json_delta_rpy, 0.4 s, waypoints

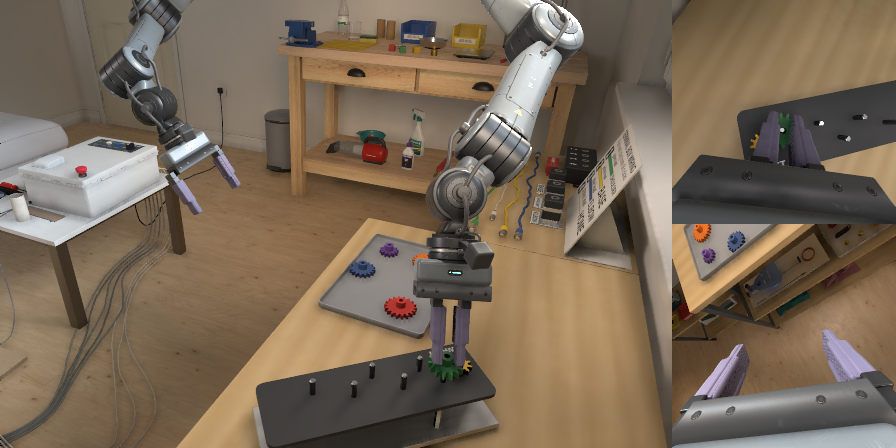R 411 15 126, -21 50 -84, 97 1 -24, 94. L 495 608 112, 42 30 -86, 58 -81 0, 17. Base. Camera 980 816 573, -68 -56 -47, -65 76 2

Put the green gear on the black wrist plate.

{"right": {"position": {"x": 0.0, "y": -0.3, "z": 0.0}}, "left": {"position": {"x": 0.3, "y": -0.1, "z": -9.7}, "grip": 0.00}}
